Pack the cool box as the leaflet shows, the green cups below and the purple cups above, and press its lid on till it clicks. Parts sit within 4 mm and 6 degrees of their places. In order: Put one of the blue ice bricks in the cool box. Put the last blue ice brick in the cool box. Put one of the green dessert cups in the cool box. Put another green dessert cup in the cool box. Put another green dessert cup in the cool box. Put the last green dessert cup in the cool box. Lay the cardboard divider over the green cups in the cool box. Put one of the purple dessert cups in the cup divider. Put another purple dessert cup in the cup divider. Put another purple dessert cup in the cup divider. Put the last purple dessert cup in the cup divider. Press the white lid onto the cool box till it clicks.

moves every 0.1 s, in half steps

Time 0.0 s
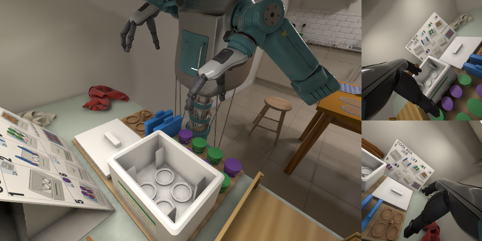C535 R468534412500600500416500445096t515488623i521606624m504606625e440485481 L520551348500600500584500555096t515512623i521394624m504394625e602541366

hold
B498501506
B493502521
B487504537
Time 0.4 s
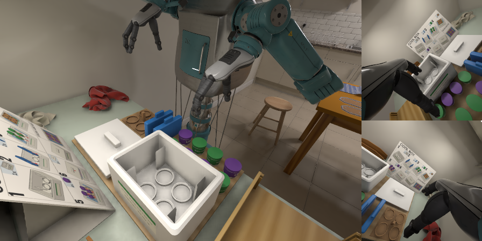C535 R470534410500600500418500443096t515488623i521606624m504606625e442485479 L524551348500600500582500557096t515512623i521394624m504394625e606541368

B484505545
B486504541
B492502526
hold
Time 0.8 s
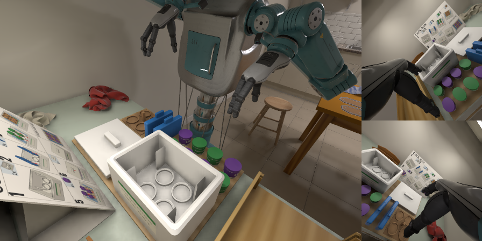C535 R486534404500600500425500434096t515488623i521606624m504606625e448485469 L547551349499600500575500566096t515512623i521394624m504394625e624541378

hold
hold
hold
hold
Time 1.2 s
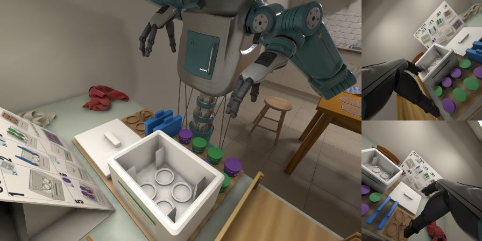C535 R485534404500600500425500434096t515488623i521606624m504606625e448485469 L545551348500600500575500566096t515512623i521394624m504394625e624541377

Lm500501500
Li498500500m500515500
Li496500500m500547485
Li495500500m501555465
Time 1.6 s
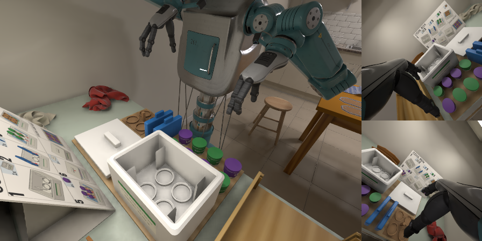C535 R485534404500600500425500434096t515488623i521606624m504606625e448485469 L546551348500600500575500566086t515512623i518395624m504428618e624541377

Lm502541453
Li498500500m502517465
hold
Lm500501494
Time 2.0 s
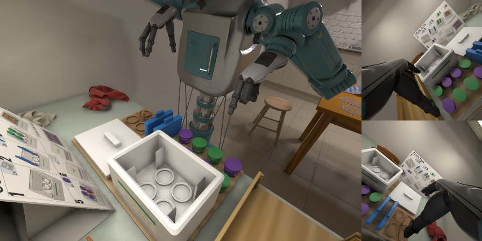C535 R485534404500600500425500434096t515488623i521606624m504606625e448485469 L546551348500600500575500566072t515512623i516395624m506456576e624541377

hold
R497496503 L495504504t500495501i500505501m500500499
R494486506 L485508511t500489501i500511501
R486470515 L468518525500498500500t500488501i500512501
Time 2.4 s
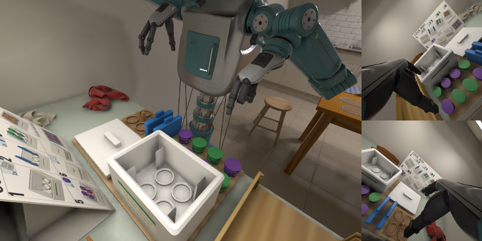C535 R484532405500600500425500434096t515488623i521606624m504606625e447485469 L543552350500600500575500566059t515504624i516403625m506456574e624541377

R479452526 L448530540500496500500t500487500i500513500
R469438535e485456545 L432538551t500488500i500512500
R465428541e485440559 L424542558500496500500t500496500i500505500e442506464
R465422543e486448561 L422544558501496502500t500498500i500502500e415544477
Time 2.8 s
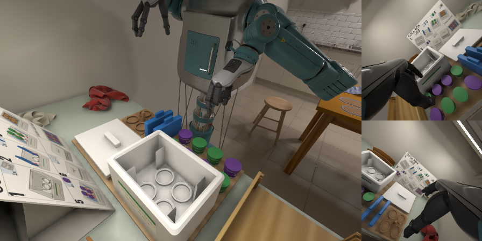C535 R477519412500600500425500434096t515488623i521606624m504606625e444476478 L529560360501600500573499568043t515493624i516415625m506456574e617539370

R463420543e487462557 L418546560501496502500t500497500i500503500
R463422541 L417548562500496500500t500484499i500516499m500500498
R466428538 L418548564500496500500t500499500i500502500m500501500
R474444531e498468547 L420550564500496500500t499500500m500500501
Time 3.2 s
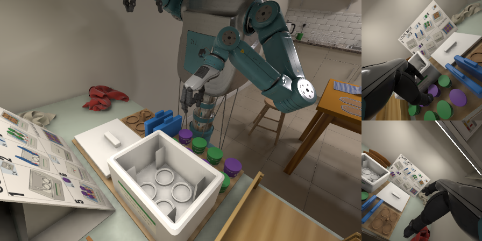C535 R470503420500600499425500434096t515488623i521606624m504606625e441470490 L512570373501600500571499571032t515486624i516422625m506457573e595553371

R482460523e504468539 L421554561t500504500
R492476513e505478523 L424556558499496503500
L433560553
L448554540500496500500
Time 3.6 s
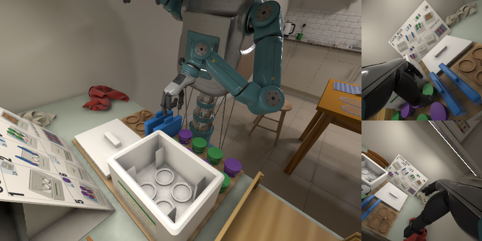C535 R468499423500600500425500434096t515488623i521606624m504606625e441465495 L497582384500600500569500572036t515488624i516418625m506456575e578563378

L470544524
R500500500 L487528511
L497514503
hold
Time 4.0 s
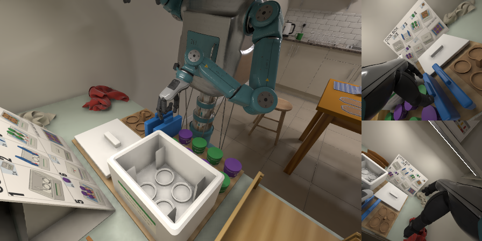C535 R468499423500600500425500434096t515488623i521606624m504606625e441465495 L494587386501600500568500573036t515488624i516418625m506456575e575566382

hold
hold
L502514499t500494500i500505500
L504528501501500502500
L504530501i500505500
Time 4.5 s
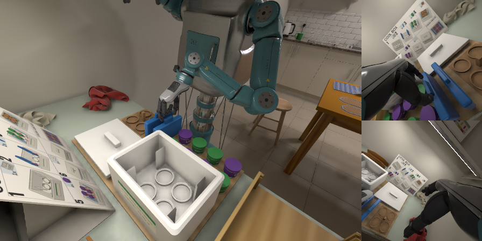C535 R468499423500600500425500434096t515488623i521606624m504606625e441465495 L494590386500600500568500573031t515485624i516421625m506456575e577566382

L500520500t500496500i500505500
L500510500t500497500
Lt500497500i500504500
Lt500499500i500502500
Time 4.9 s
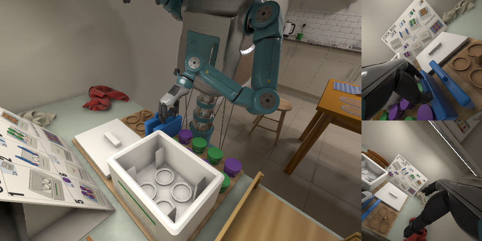C535 R468499423500600500425500434096t515488623i521606624m504606625e441465495 L494593386500600500568500573026t515482624i516425625m506456575e578567383

Lt500492499i500509499m500500498
Lt501485497i501516497m500500497
Lt501483496i502518496m500500497
L500496500t501481496i502519495m500500497
L500490500m500500497
L499476498m500500497
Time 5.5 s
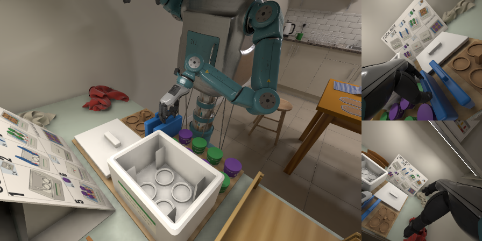C535 R468499423500600500425500434096t515488623i521606624m504606625e441465495 L494592386500600500568500573024t515480624i515427625m506456570e578567383

L497458497m500500497
L496438495
L494422489i502518496m500500497
L493410479e457468470
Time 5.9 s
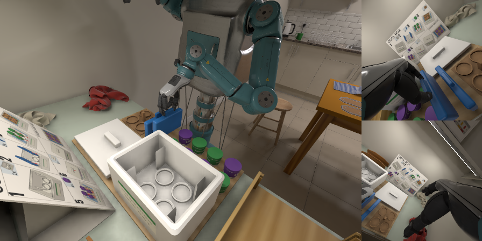C535 R468499423500600500425500434096t515488623i521606624m504606625e441465495 L494581385499600500568500573024t515480624i515427625m506456567e573565380

L488404468m500500497
L483404453
L479410442
L476420430m500499498e475432449
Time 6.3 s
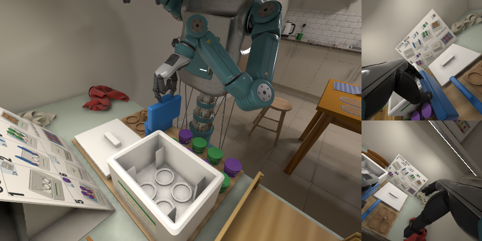C535 R468499423500600500425500434096t515488623i521606624m504606625e441465495 L491562376500600500568500573024t515480624i515427625m506456564e564556373

L473432421e491416440
L469442409e497426451
L467454403e491446471
L467470403
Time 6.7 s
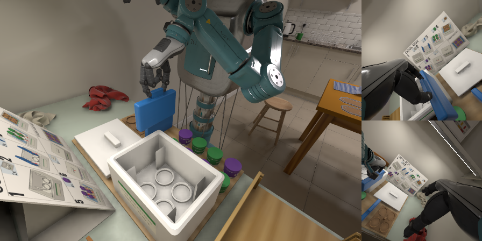C535 R468499423500600500425500434096t515488623i521606624m504606625e441465495 L485550358500600501568499573024t515480624i515427625m506455562e561541364

L468486407498500501500
L473504421
L477518434
L483526455
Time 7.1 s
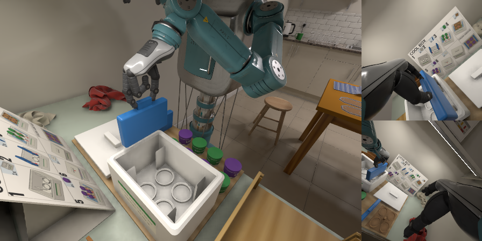C535 R468499423500600500425500434096t515488623i521606624m504606625e441465495 L479549341500600501568499573024t515480624i515427625m506455562e559537362

L491528471
L496522487
L498514494
hold
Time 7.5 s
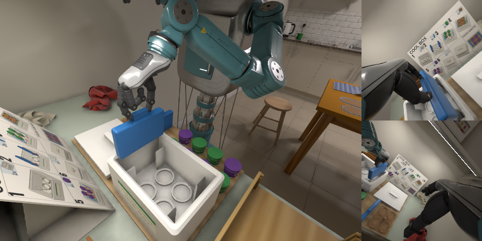C535 R468499423500600500425500434096t515488623i521606624m504606625e441465495 L478554336500600500568500573024t515480624i515427625m506455562e559538363

hold
hold
R500500500 L503502501500502500500
L503508501t500481496i503519496
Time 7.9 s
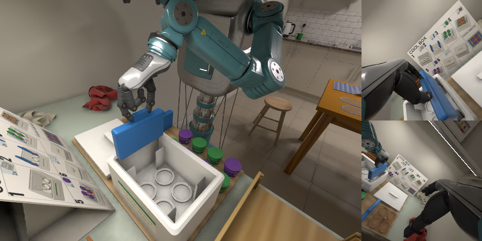C535 R468499423500600500425500434096t515488623i521606624m504606625e441465495 L478555337500600500569500573024t515480624i515427625m506455562e560538363

L501522502500502500500
L499532503
L497540505
L494544506
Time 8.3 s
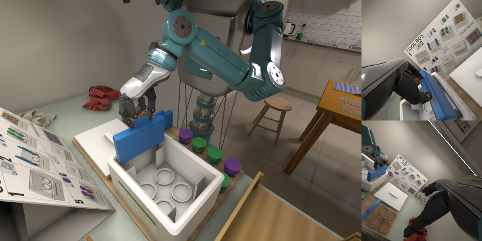C535 R468499423500600500425500434096t515488623i521606624m504606625e441465495 L478560337500600500569500572024t514480624i516427625m506455562e561541364

L494562506
L499582503
L502598499
L502596499
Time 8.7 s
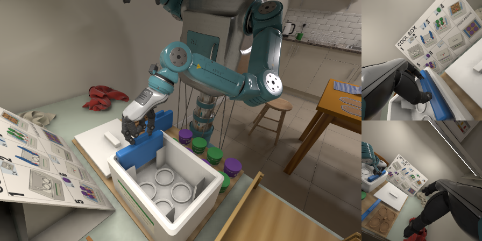C535 R468499423500600500425500434096t515488623i521606624m504606625e441465495 L477575338500600500569500572024t514480624i516427626m506455562e564548367

L500572500
L500542500
L500516500e506502498
hold
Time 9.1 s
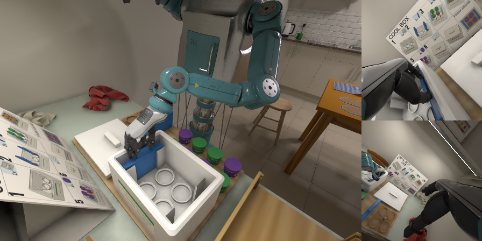C535 R468499423500600500425500434096t515488623i521606624m504606625e441465495 L477589338500600500569500572024t514480624i516427626m506455562e565552369

L500498500
hold
hold
L500502500t501491498i501510498
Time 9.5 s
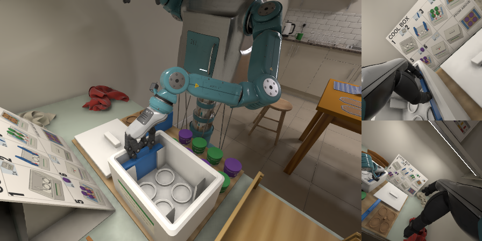C535 R468499423500600500425500434096t515488623i521606624m504606625e441465495 L477589337500600500569500572024t514480624i516427626m506455562e565551369

Lt501500500i500501500
L500502500t500501500i500499500
Lt500501500i500498500
Lt500501500i500498500
L502500499t500502500i500497500
L500488500t500508500i500493500m500501504
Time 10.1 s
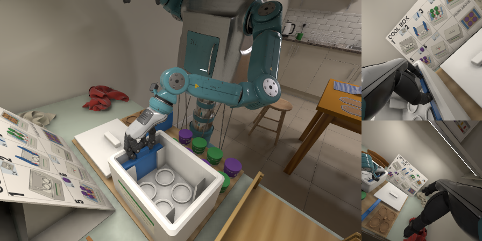C535 R468499423500600500425500434096t515488623i521606624m504606625e441465495 L477589337500600500569500572028t514483624i516424626m506455562e565551369

L501472502t501506500m500502507
L502448514m500501509
L506432532
L509442562m500500505
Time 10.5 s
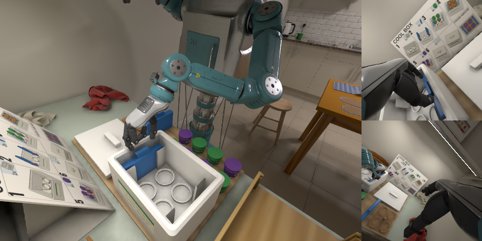C535 R468499423500600500425500434096t515488623i521606624m504606625e441465495 L477579341500600500569501572037t515489624i515418626m506457571e565549368

L512466591m500500503
L515490606
L516502608500498500500
L516512608
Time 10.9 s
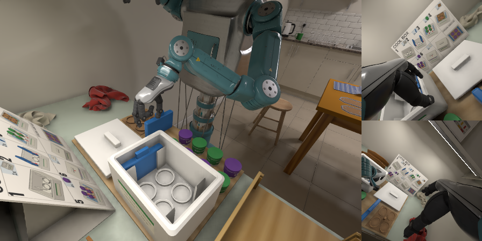C535 R468499423500600500425500434096t515488623i521606624m504606625e441465495 L480575361499600499569501573037t515489624i515418626m506457574e565553371

L516516608501498497500e490526526
L516520608
L515526605
L512534597
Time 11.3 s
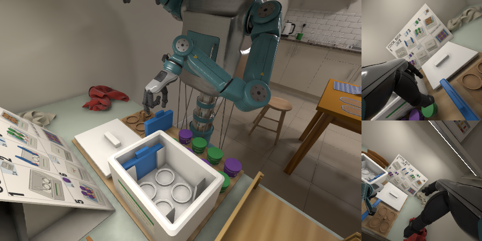C535 R468499423500600500425500434096t515488623i521606624m504606625e441465495 L483578381500600499568501573037t515489624i515418626m506457574e563560377

L512538582
L508538552
L503532524
L501518508
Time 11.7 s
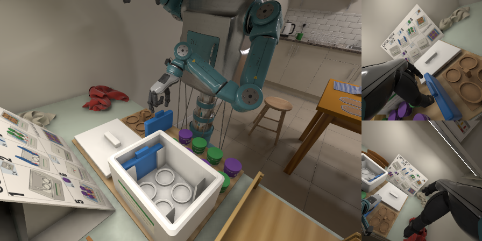C535 R468499423500600500425500434096t515488623i521606624m504606625e441465495 L485587395500600499568500573037t515489624i515418626m506457574e563565383

hold
hold
hold
L498514501t500495500i500505500
